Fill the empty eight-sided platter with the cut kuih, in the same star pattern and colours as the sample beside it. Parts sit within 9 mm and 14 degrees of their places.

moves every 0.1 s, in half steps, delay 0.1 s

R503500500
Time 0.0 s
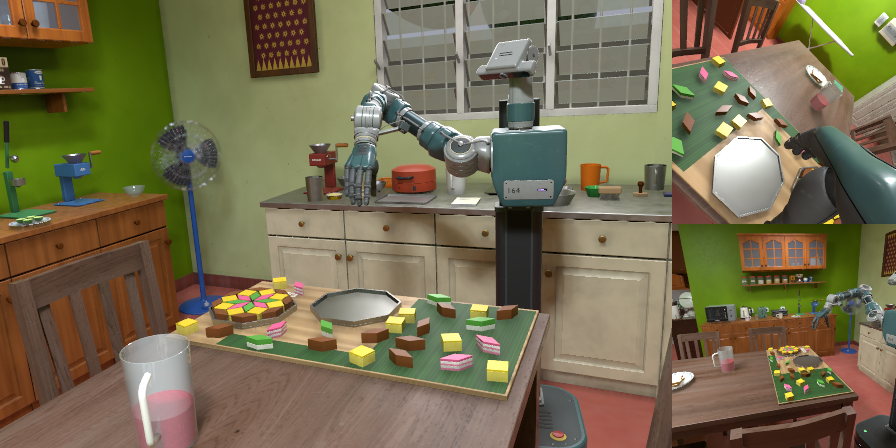C513 R514567615500600500472500404096t515488623i521606624m504606625r487607622l472604602e535509719

Rm500498500
Ri498500500m500481499r500489501l500498501
Ri496500500m500456485r500458494l502476507
Ri495500500m502445462r502437467l506446496
Rm502459456r503450448l507439468
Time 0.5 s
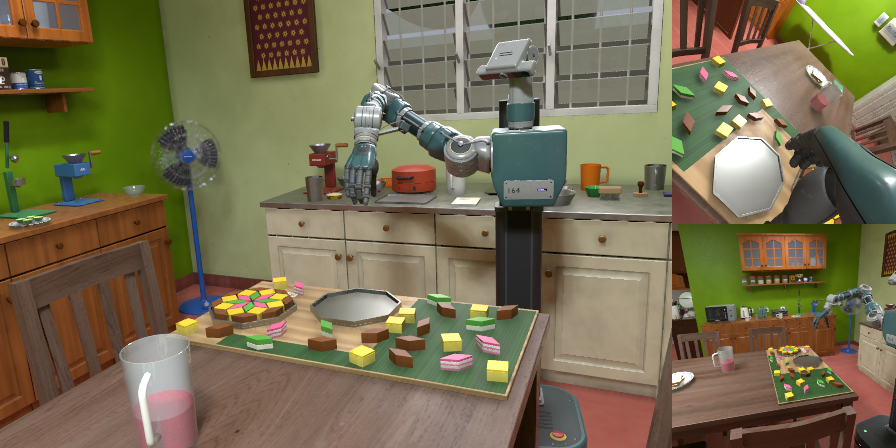C513 R514567615500600500472500404086t515488623i518605624m504572617r487577620l473589608e535509719

Ri498500500m502483469l505462455
Rl501489465
Rm500499494l500500486
Rm500500496r500500495l501500495
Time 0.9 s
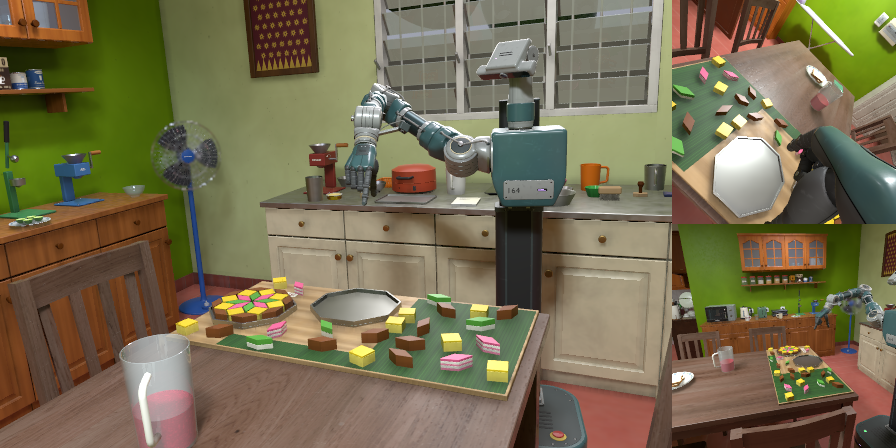C513 R514567615500600500472500404072t515488623i515605624m506544577r490540571l478538563e535509719

R503496500l501501496
R503486500r500501497l500501497e499490502
R503474500e499478502
R501462498e497464500
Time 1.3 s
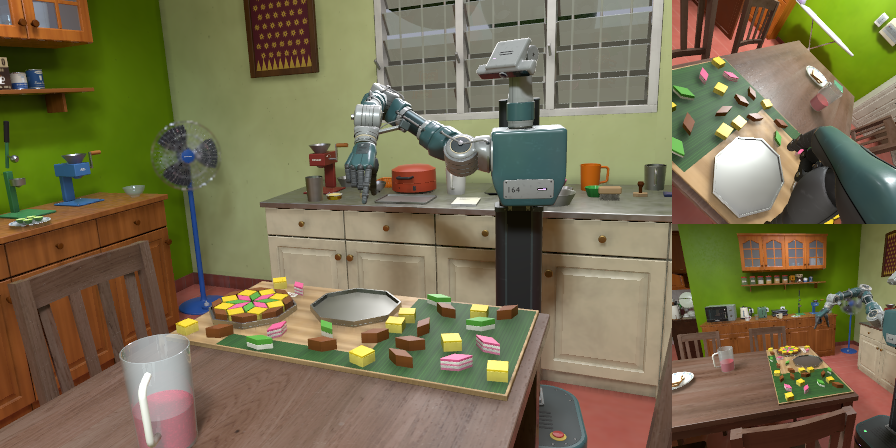C513 R514565615500600500472500404072t515488623i515605624m506544575r490540566l479539560e535508719

R503454500e499460502
R503442500e499456502
R503444500e499456502
R500450500e499456502
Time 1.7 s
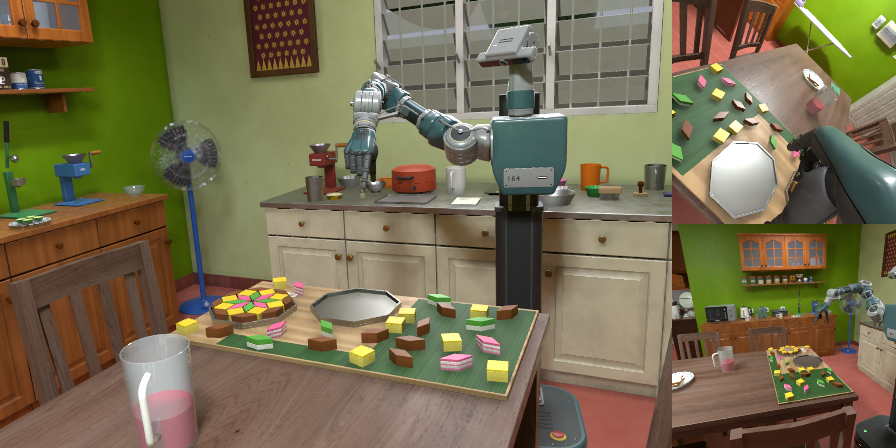C513 R514555615500600500472500404072t515488623i515605624m506544575r490541566l479539560e535500719

R500456500e497458500
R503454500e499456502
R503452500e499456502
R503454500e500456500
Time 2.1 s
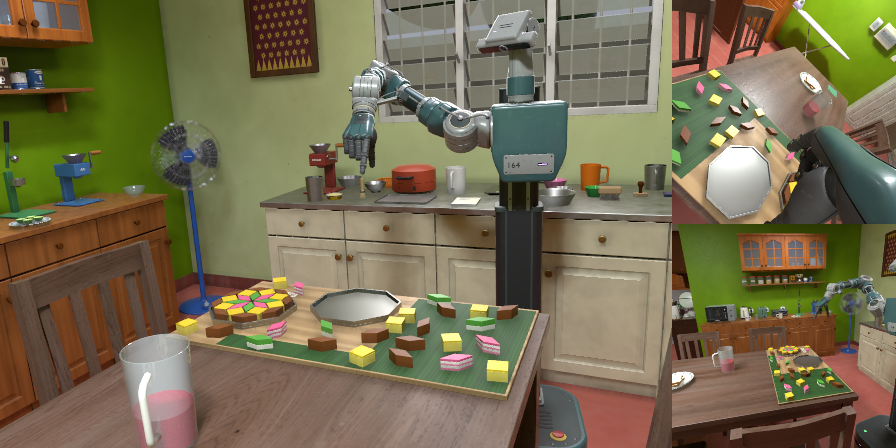C513 R514546615500600500472500404072t515488623i515605624m506544575r490541566l479539560e535491719

R503456500e497458500
R503454500e497458500
R503454500e497456500
R503452500e500454500
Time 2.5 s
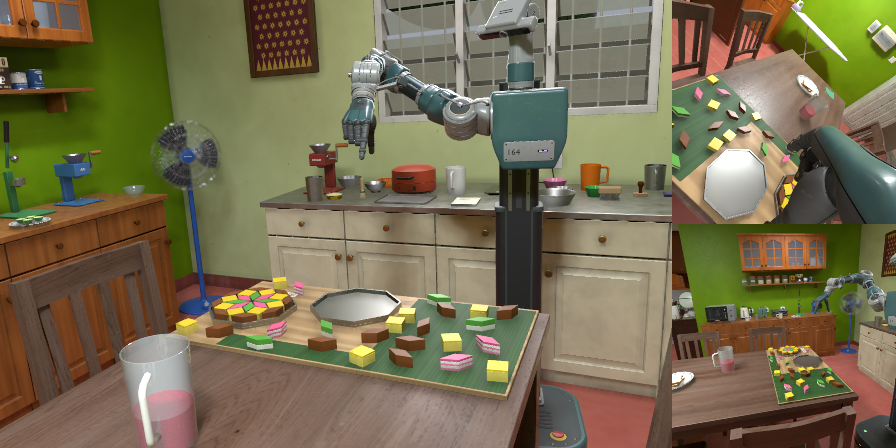C513 R514535615500600500472500404072t515488623i515605624m506544575r490541566l479539560e535479719

R503454500e500456500
R503456500e499460502
R503456500e497460500
R503458500e497458500
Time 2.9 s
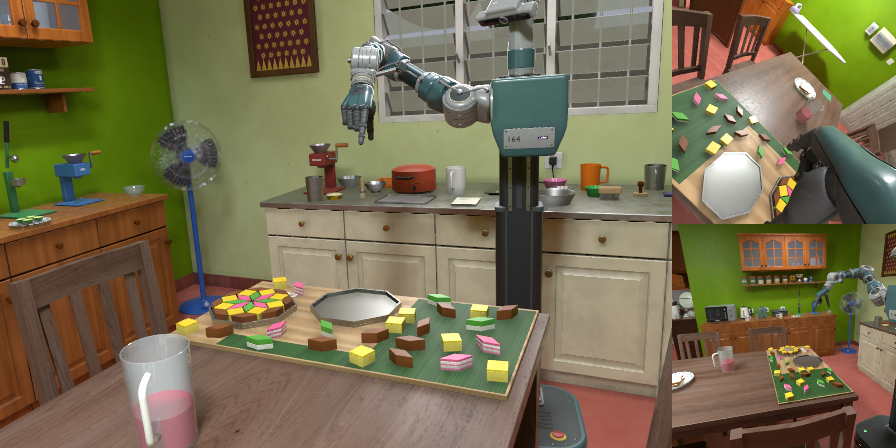C513 R514527615500600500472500404072t515488623i515605624m506544575r490541566l479539560e535472719

R503464500e497456500
R503476500e497468500
R503488500e498484499
Re499500502
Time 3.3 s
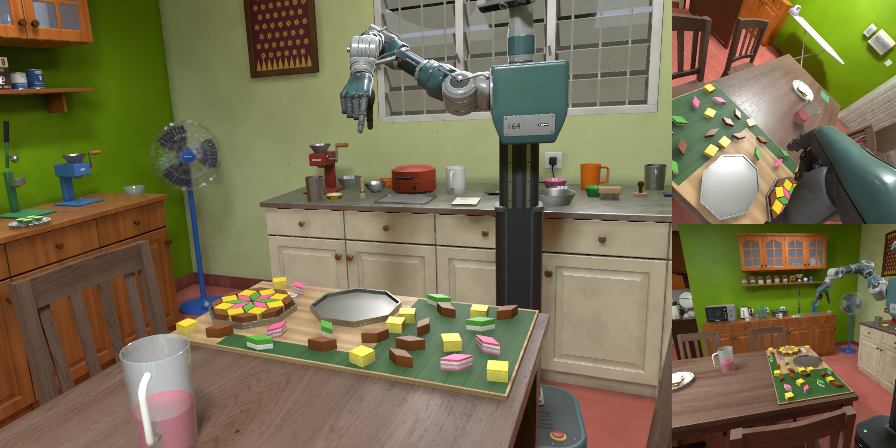C513 R514521615500600500472500404072t515488623i515605624m506544575r490541566l479539560e535463719

hold
hold
hold
B502496500
B506489500
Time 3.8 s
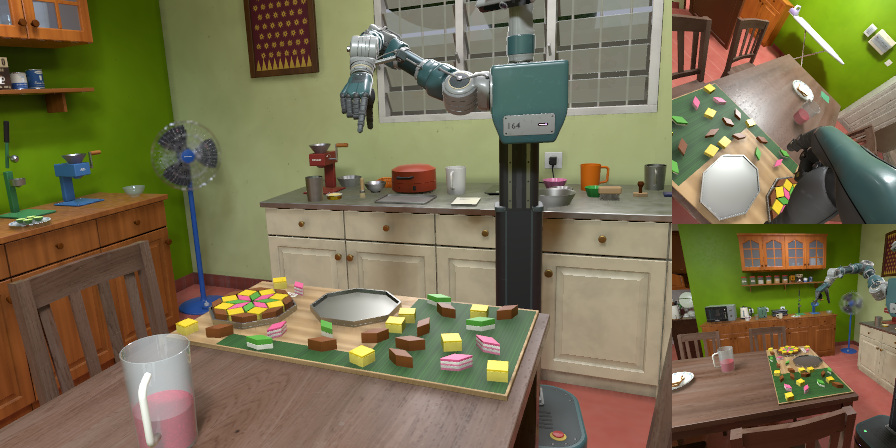C513 R514521615500600500472500404072t515488623i515605624m506544575r490541566l479539560e534463719

B512480501
B517471501
B522464502
B525458502
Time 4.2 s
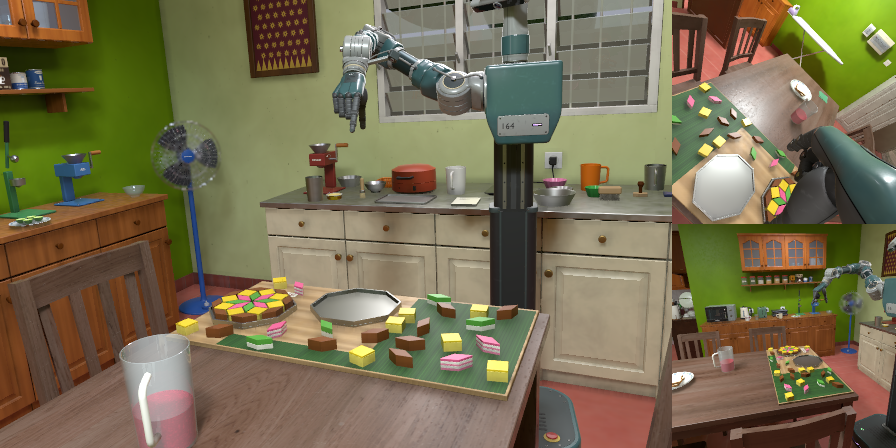C513 R505521613500600500472499404072t515488623i515605624m506544575r490541566l479539560e523463716

B527454502
R505498496 B528452502
B528452502
B527454502
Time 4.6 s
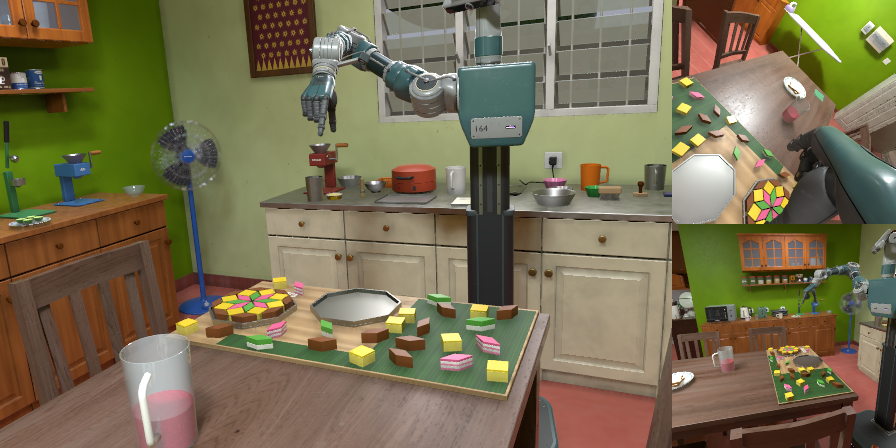C513 R487521607500600500473500404072t515488623i515605624m506544575r490541566l479539560e507463711

B525458501
B522463501
B518469501
B513477501
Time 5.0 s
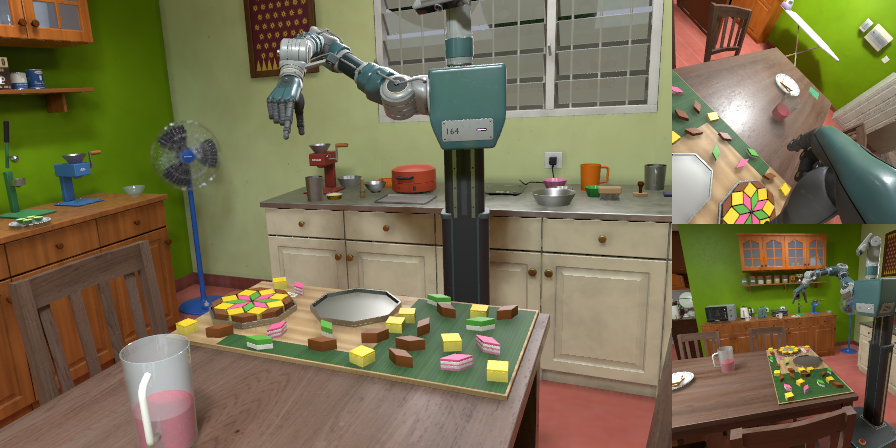C513 R468521601500600500473500404072t515488623i515605624m506544575r490541566l479539560e488463705

B508486501
hold
hold
hold
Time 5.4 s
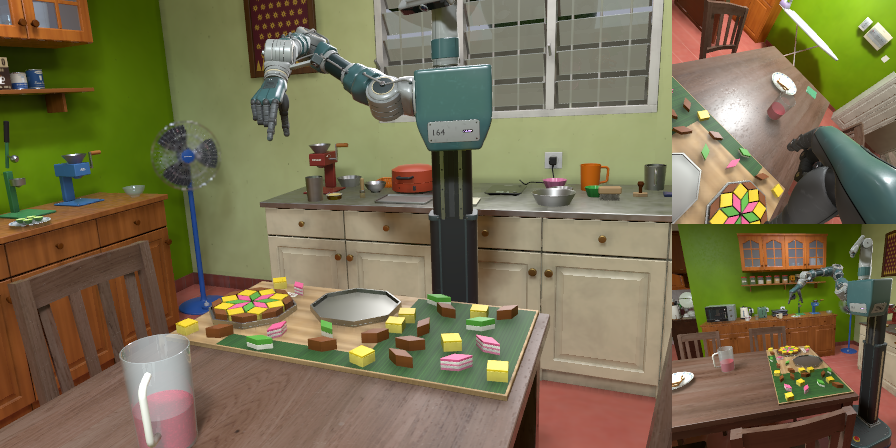C513 R460521598500600500474500404072t515488623i515605624m506544575r490541566l479539560e480463703

hold
hold
hold
hold
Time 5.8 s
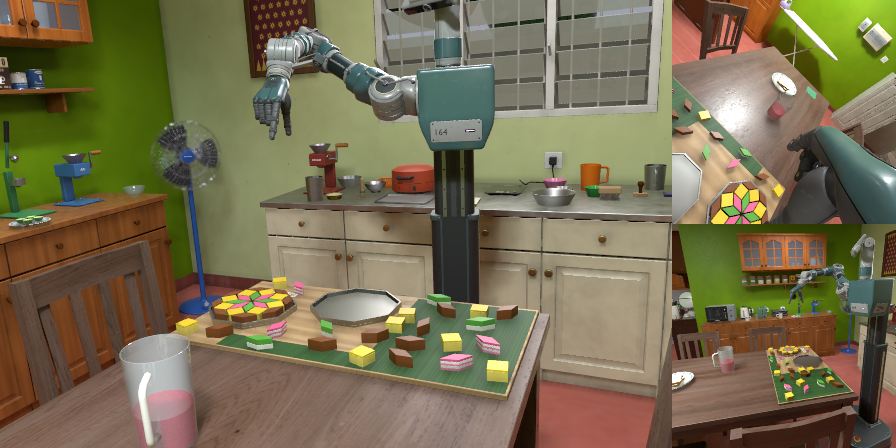C513 R461521599500600500473500404072t515488623i515605624m506544575r490541566l479539560e480463703

hold
hold
hold
hold
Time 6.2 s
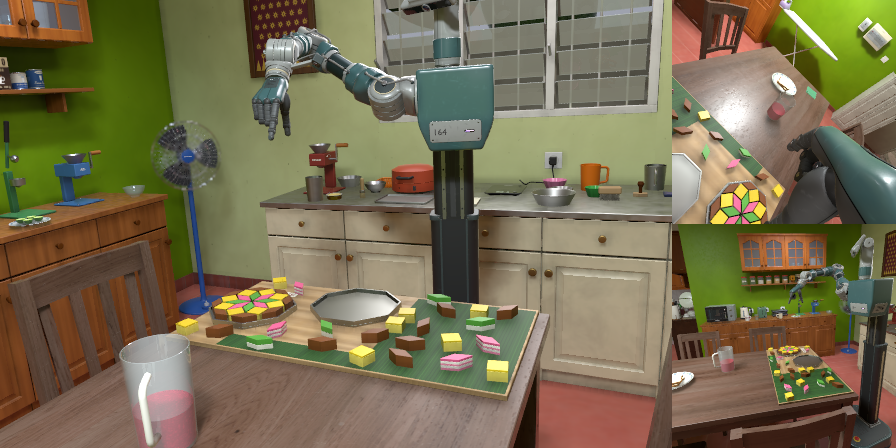C513 R461521599500600500474500404072t515488623i515605624m506544575r490541566l479539560e480463703

E497509
E489530
E481550
E479557
E484542
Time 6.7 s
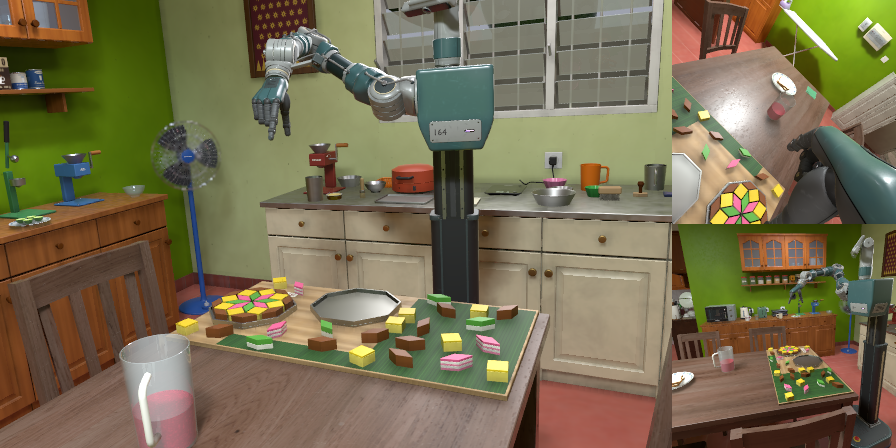C513 R461521599500600500474500404072t515488623i515605624m506544575r490541566l479539560e480463703

hold
hold
hold
hold
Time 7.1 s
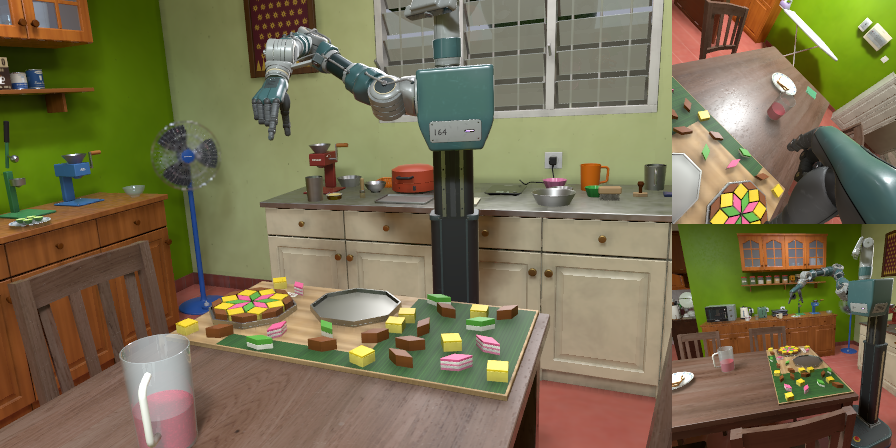C513 R461521599500600500474500404072t515488623i515605624m506544575r490541566l479539560e480463703

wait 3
R501500498
R500504496
R499510494501500498500e485514493
R496516491e478520491
R492520486504500498500e471524486
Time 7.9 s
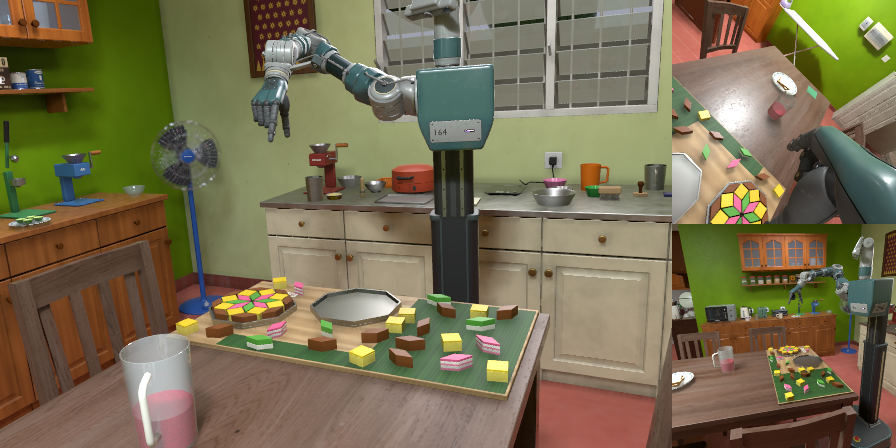C513 R460523598501600500474500404072t515488623i515605624m506544575r490541566l479539560e478465702

R492524483504500498500e467528482
R491532480504500498500e463536477
R492538476504502498500e459540475
R489544472505502496500e455546467
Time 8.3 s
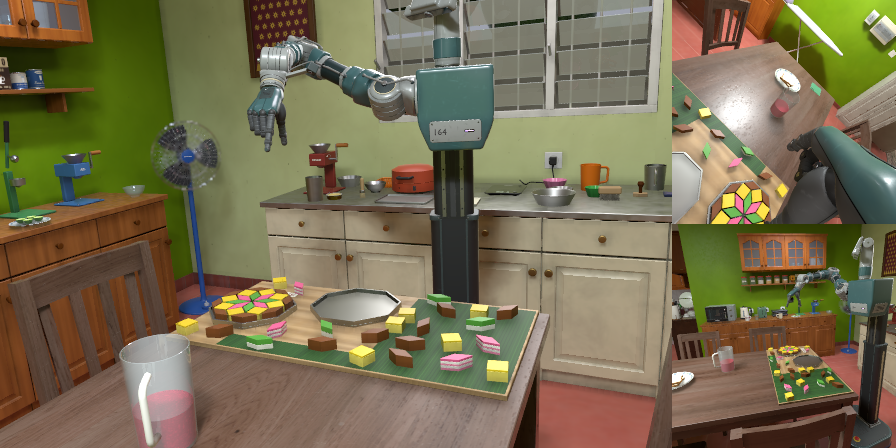C513 R458528595502600503474503404072t515488623i515605624m506544575r490541566l479539560e473469699

R490550468505502496500e453552461
R490558463505502496500e453558459
R492564460507502497500e453564451
R497570456508502495500e454570445
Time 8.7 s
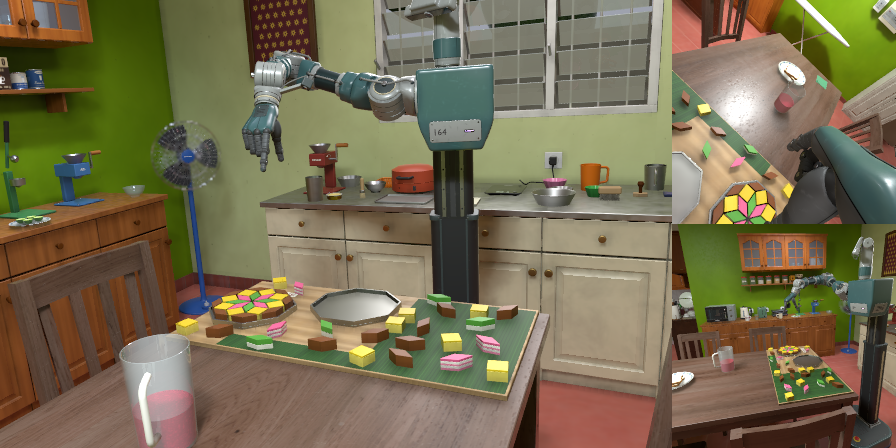C513 R456539588506600506472508404072t515488623i515605624m506544575r490541566l479539560e464479692

R502576452508504495500e457576440
R507580448508504498500e461580433
R513584445507504500500e467584432
R520590442507506500500
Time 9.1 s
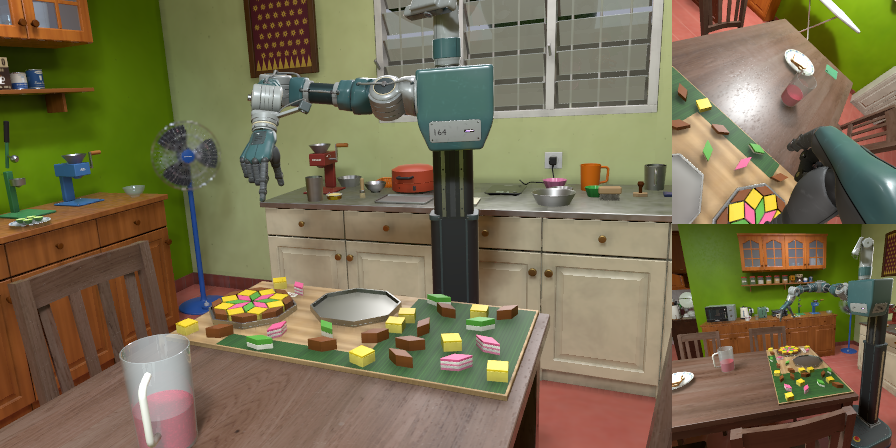C513 R456557577509599513471515406072t515488623i515606624m506544575r490541566l479539560e453498676

R528592440507506500500
R538594436507506500500
R546594434506506501500
R556594433506506501500
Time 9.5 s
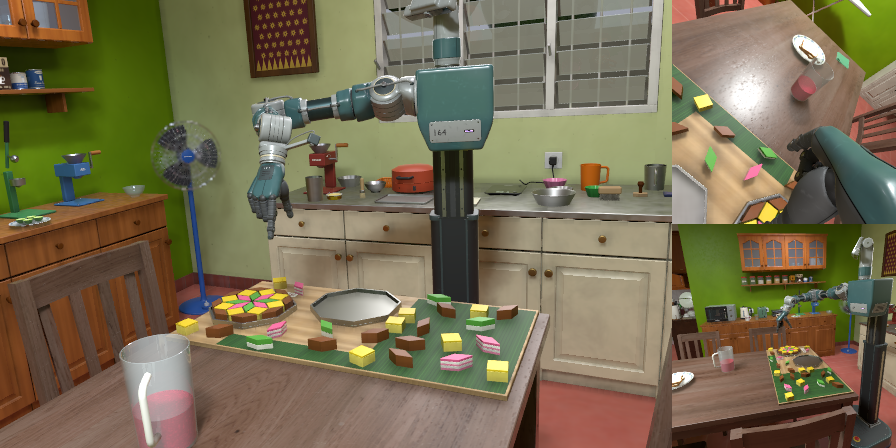C513 R461573566510598517467520408072t515488623i515606624m506544575r490541566l479539560e451513664

R566592435505506503500
R576588435502508504500
R585584435502508504500
R594578436502508504500e552592417
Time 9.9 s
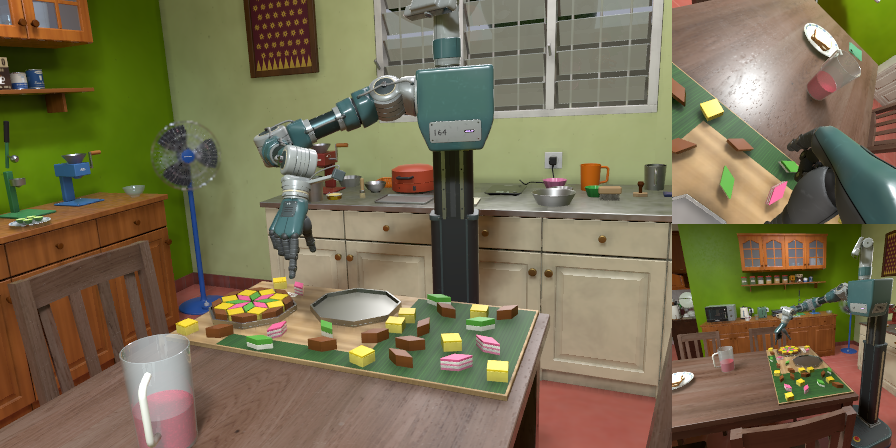C513 R475592552509597520463522410072t515488623i515606624m506544575r490541566l479539560e454532647

R602572439501508506500e562588421
R609564443499508506500e568582425
R613554448497506508500e573572428
R617546453496506507500e580568432
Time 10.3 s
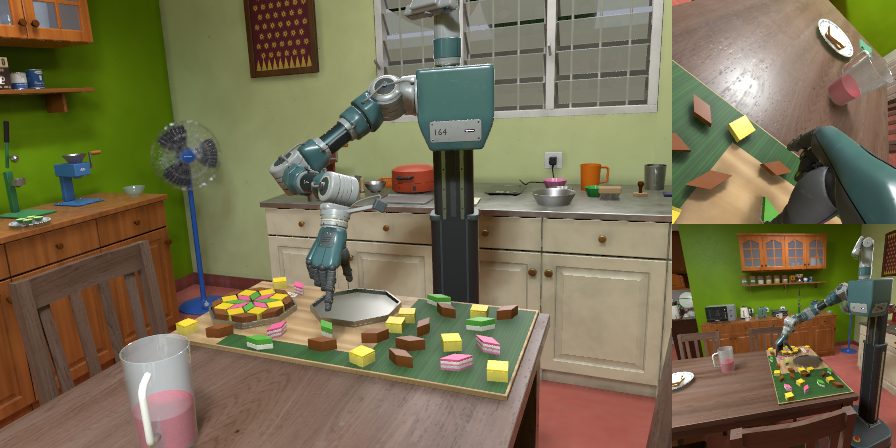C513 R497607539507598521457521412072t515488623i515606624m506544575r490541566l479539560e470553627

R620538455496508507500e584560437
R620530459494508506500e585554443
R619520464492508505500e587546448
R618512470492506505500e587540455
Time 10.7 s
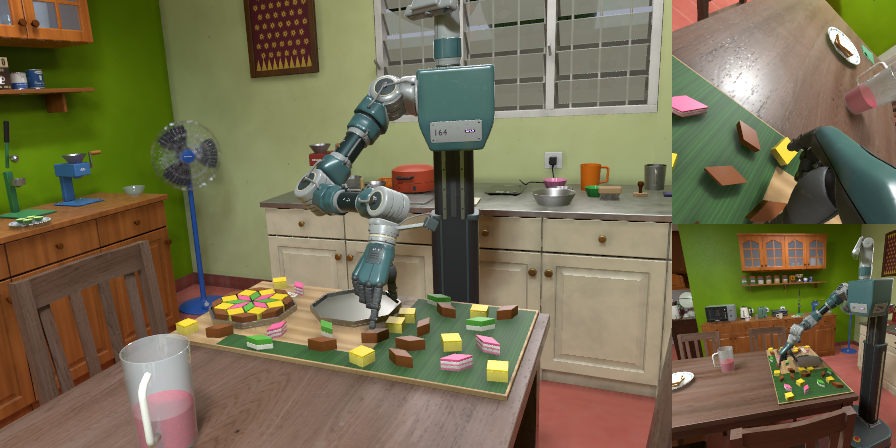C513 R521614530504598517452517414072t515488623i515606624m506544575r490541566l479539560e487564615

R613504474491506504500e587532460
R608498478490506505500e583526465
R603494482491506504500e578520469
R597490485491506504500e574516473
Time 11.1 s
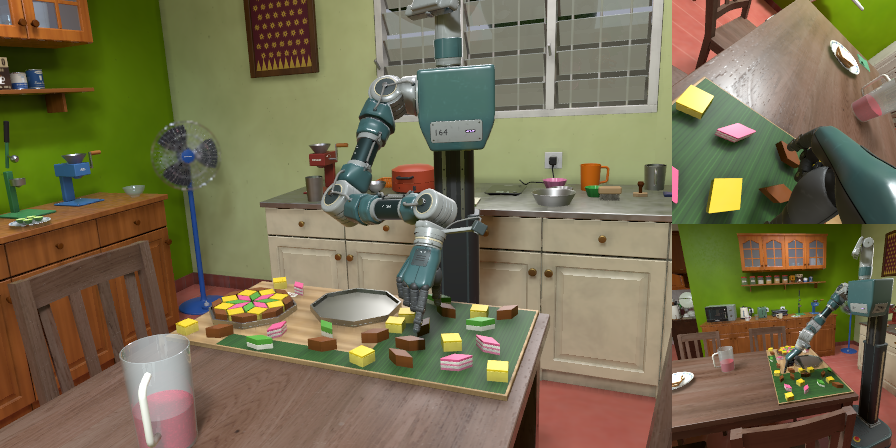C513 R543614525501599510448510415072t515488623i515606624m506544575r490541566l479539560e504570607

R586486488490506501500e568512479
R576484491490506501500e560508483
R567484495492506502500e553504486
R559486497493504503500e546504486
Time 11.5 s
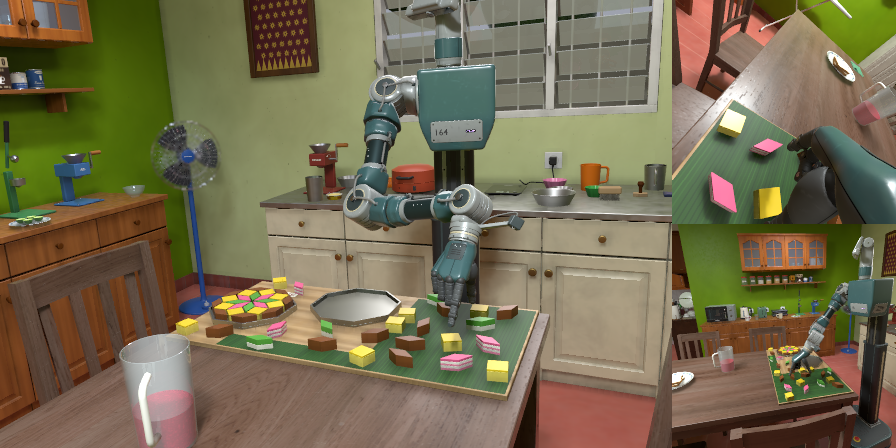C513 R557612522501600505445504417072t515488623i515606624m506544575r490541566l479539560e514572604

R547486496494502501500e537502490
R536490499496502500500
R523492500
R513496501497500501500
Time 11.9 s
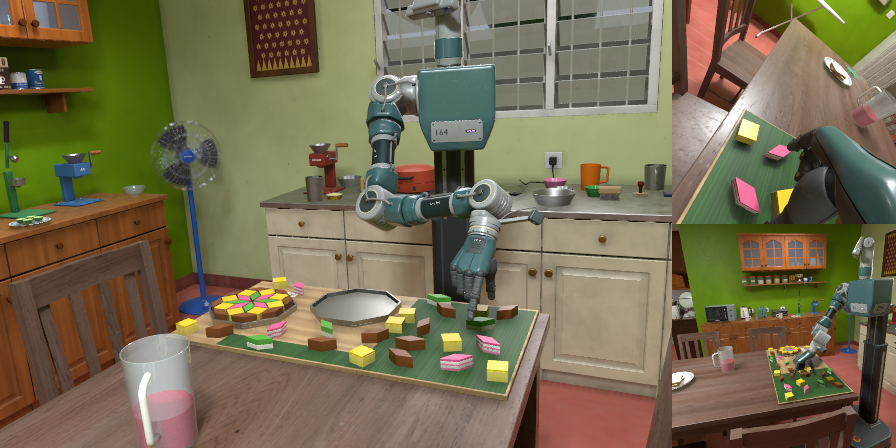C513 R565609521500600501443501418072t515488623i515606624m506544575r490541566l479539560e522572602

hold
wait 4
R503498502
R505498503
hold
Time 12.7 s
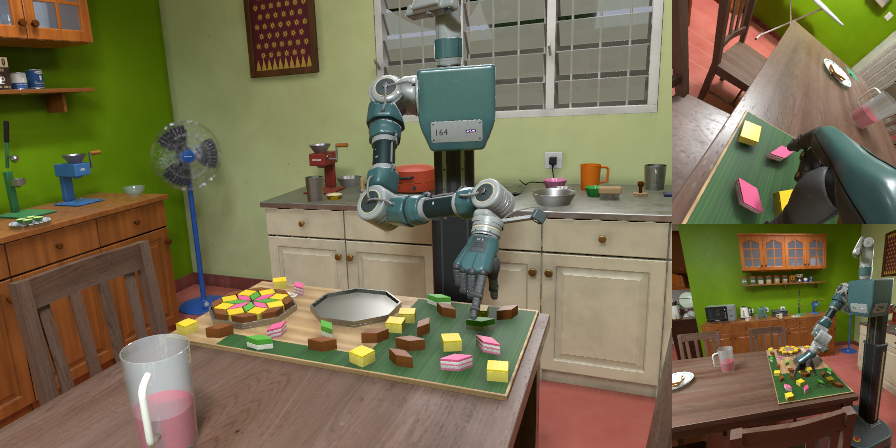C513 R566609521500600500443500418072t515488623i515606624m506544575r490541566l479539560e523572602

hold
hold
R505526503t500504501i500497501
R508550503t500509502i500491502
R512564503502498501500t500511501i500489501
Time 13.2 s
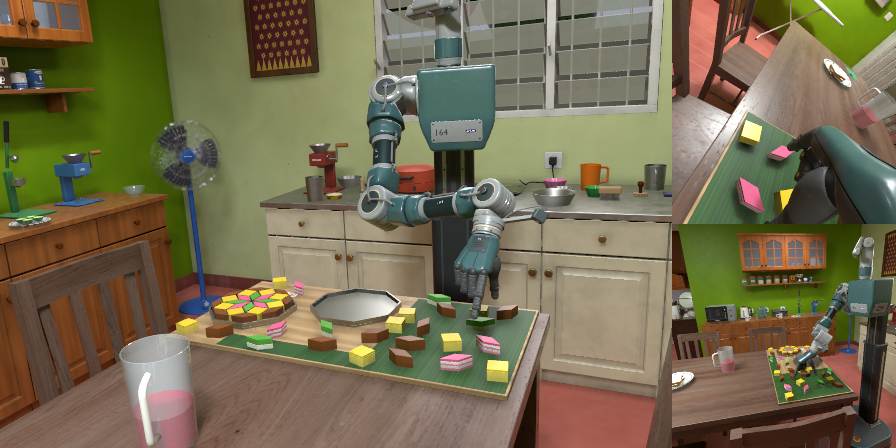C513 R567612522500600500444500417069t515490624i515604624m506544575r490541566l479539560e524573603

R512554500499496502500t500513500i500488500
R508536503t500510500i500489500
Rt500511500i500488500
R502500501500500500500t500506500i500494500
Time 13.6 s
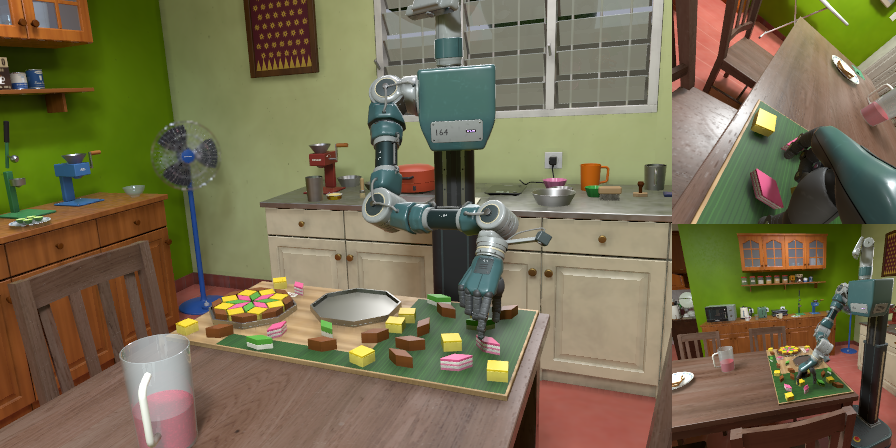C513 R569621522499600500445500416046t515505625i516588625m506544575r490541566l479539560e526575605

R500498500t500505500i500495500
Rt500503500
Rt500503500
Rt500504500i500495500m500500499r500500499
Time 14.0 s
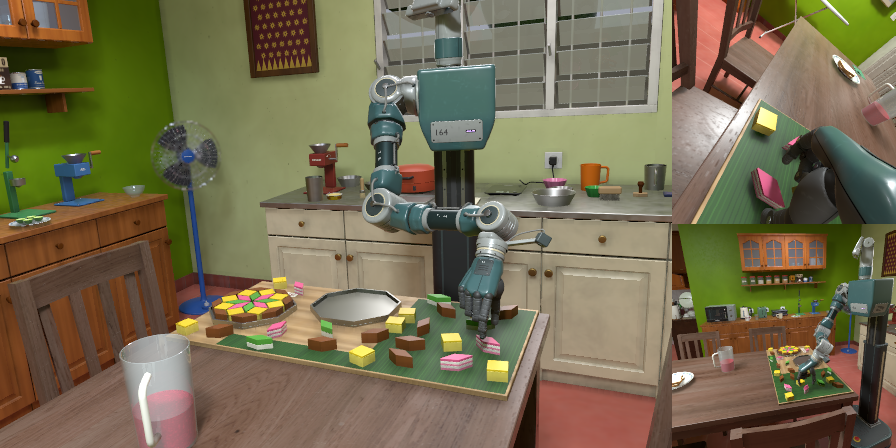C513 R568621522499600501445500416037t515511625i516581625m506544575r490541566l479539560e526574605

Rt501513498i501485498m500500497r500500497l500501498
Rt500502500i500498500m500499500r500499500l501500500
Rt499497500i499505500m500500501r500500501
Rt499494501l500500501
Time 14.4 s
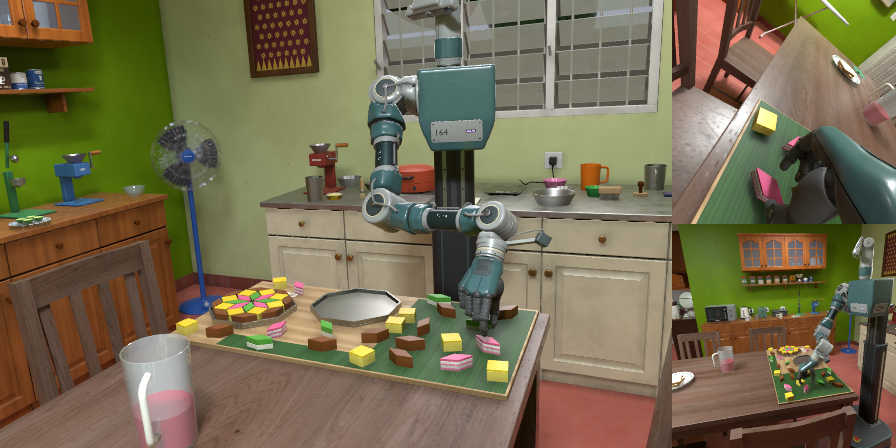C513 R568621522499600501445500416023t516519624i516571625m506544573r490540565l479539558e526574605

hold
Rt500499500
Rt500503500i500499500
R502504501t500507500i500495500
R501512503t500506500
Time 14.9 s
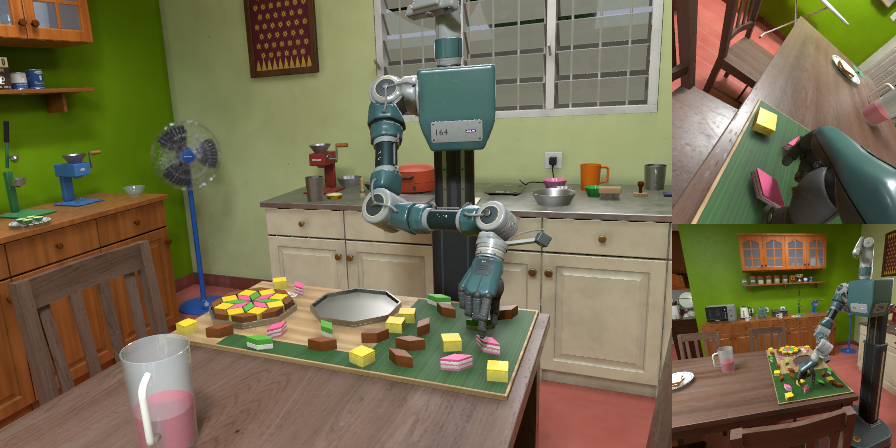C513 R568621522499600501445500416033t515514625i515580625m506544574r490540566l478539559e526574605

R501522503t500505500i500495500
R501530503t500504500i500495500
R502532501t500504500
R503530502t500504500i500495500
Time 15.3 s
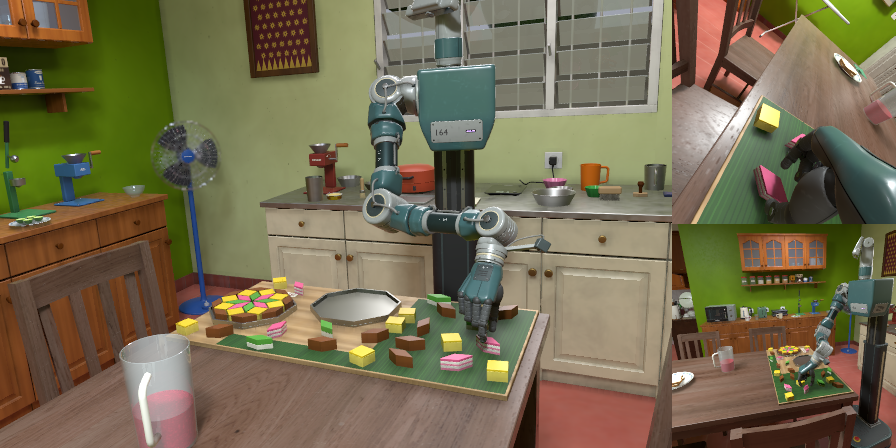C513 R568625522499600501445500416023t515521625i515574625m506544574r490540566l478539559e526575605

R503520502t500505500i500495500
Rt500505500
Rt500505500i500495500
Rt500505500i500495500
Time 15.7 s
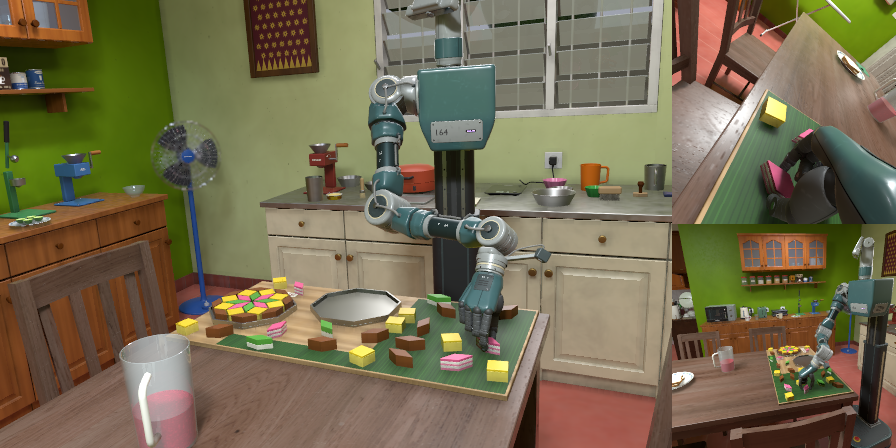C513 R568630522499600501445500416015t515526625i515569625m506544574r490540566l478539559e527576606

Rt500505500i500495500
Rt500502499i500498499m500500499r500500499
Rm500500498r500500498l501500499
hold
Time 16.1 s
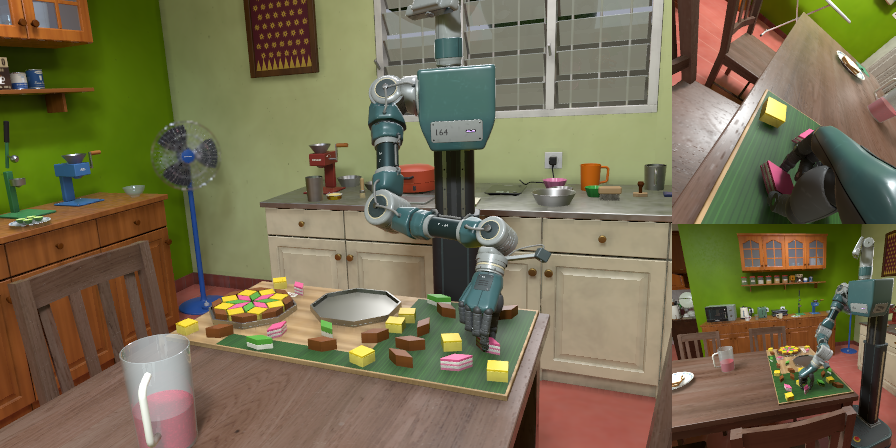C513 R568630522499600501445500416012t515529625i515566625m506544574r490541566l478539559e527576606

Rm500500498r500500498l500500498
R502496501
R502490501
R502484501
